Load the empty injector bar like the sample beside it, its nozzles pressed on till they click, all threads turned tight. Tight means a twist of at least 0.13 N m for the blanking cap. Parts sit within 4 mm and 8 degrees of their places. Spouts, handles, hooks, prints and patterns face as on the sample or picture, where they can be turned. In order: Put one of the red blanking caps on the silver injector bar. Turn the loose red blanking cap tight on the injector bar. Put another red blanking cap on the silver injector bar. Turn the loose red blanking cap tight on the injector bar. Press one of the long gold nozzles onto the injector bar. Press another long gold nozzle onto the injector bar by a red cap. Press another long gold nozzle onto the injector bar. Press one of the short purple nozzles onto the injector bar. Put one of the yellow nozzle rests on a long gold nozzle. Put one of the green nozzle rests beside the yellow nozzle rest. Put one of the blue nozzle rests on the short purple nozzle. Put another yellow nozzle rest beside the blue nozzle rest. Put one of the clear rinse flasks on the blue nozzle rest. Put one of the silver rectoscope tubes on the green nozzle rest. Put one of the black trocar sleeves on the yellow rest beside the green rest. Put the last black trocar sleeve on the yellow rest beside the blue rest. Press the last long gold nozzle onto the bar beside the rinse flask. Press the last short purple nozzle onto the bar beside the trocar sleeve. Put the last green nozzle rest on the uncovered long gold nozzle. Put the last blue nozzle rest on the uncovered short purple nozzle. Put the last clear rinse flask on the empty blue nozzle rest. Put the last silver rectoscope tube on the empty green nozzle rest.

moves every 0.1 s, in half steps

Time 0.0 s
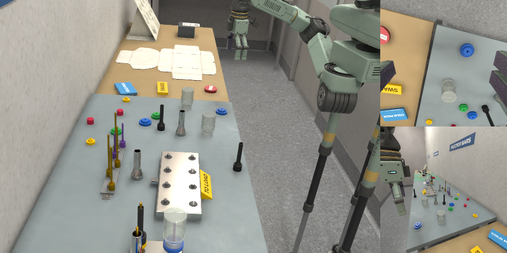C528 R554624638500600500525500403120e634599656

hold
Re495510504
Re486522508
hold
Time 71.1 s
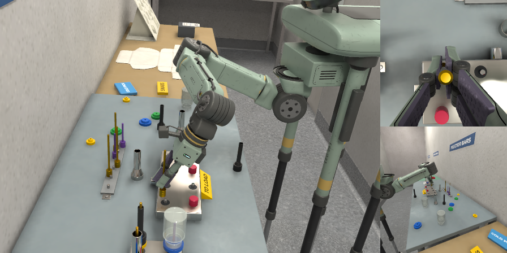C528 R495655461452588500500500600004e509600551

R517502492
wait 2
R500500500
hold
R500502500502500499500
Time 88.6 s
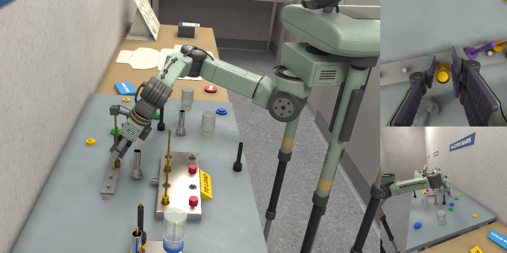C528 R457665506453588509518500598022e510616588

hold
R500500500500500500478
hold
hold
hold
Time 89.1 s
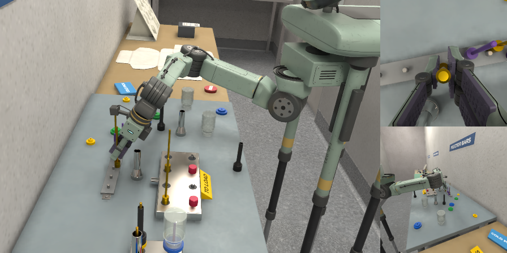C528 R457665506453588509518500598011e510616588

hold
hold
hold
hold
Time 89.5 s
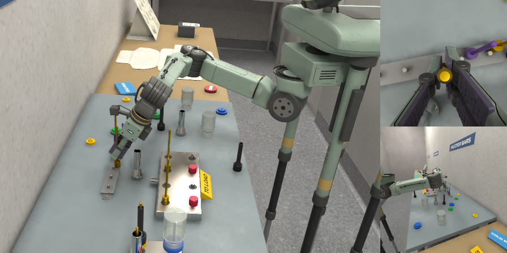C528 R457665506453588509518500598004e510616588

hold
hold
R500476500
R504452502e507470500
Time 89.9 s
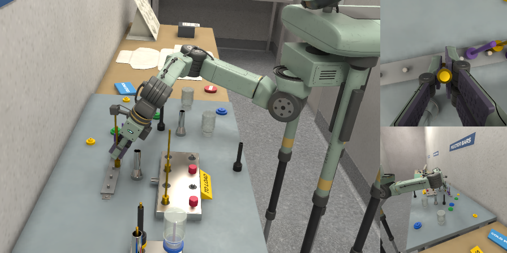C528 R457665506454588509518500598004e510616588

R527440510500496500500
R555444516500492500500
R581462524502486499500
R593482528502484499500e528490551
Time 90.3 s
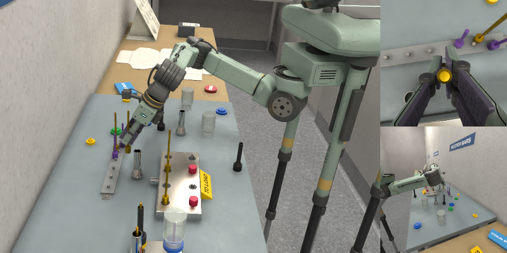C528 R467652509453588506513500599004e514610594

R602496529500484497500e531494554
R598502527500486497500e528498547
R584508525500488497500e524504542
R571512522502490499500
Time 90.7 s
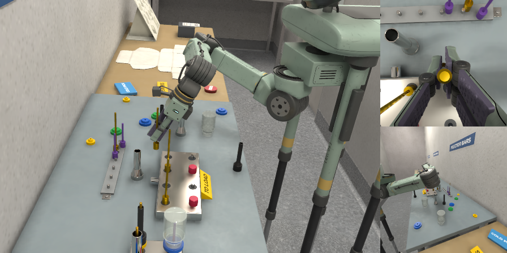C528 R488652515452588501502500600004e520609604

R551518514
R530520507500498497500
R514516505
hold
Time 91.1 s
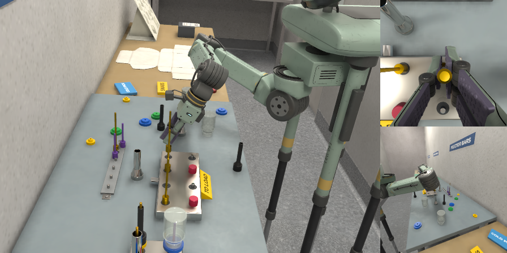C528 R495655517453588500499500600004e522611607

hold
hold
R500502497
R501504494500498503500
R499506496
